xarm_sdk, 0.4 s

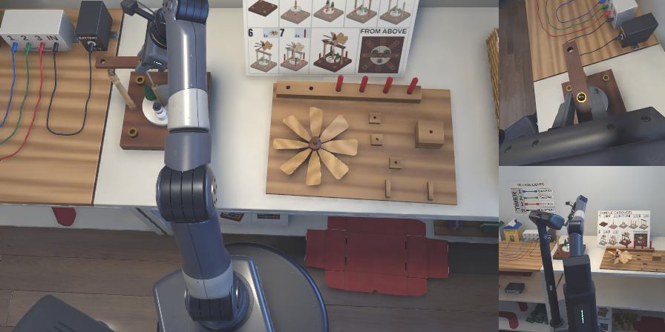R 558 4 254, 18 56 -81, 95 -32 -1, 25. Base. Camera -74 -130 1156, 34 -3 -94, -27 -96 -7
arm.set_servo_cartesian([558.2, 4.4, 254.5, -179.3, -36.2, 71.2])
arm.set_gripper_position(195)
base.move(0.0, 0.0, 0.0)

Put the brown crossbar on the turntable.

arm.set_servo_cartesian([558.3, 3.3, 243.9, -179.3, -36.2, 71.1])
arm.set_gripper_position(117)
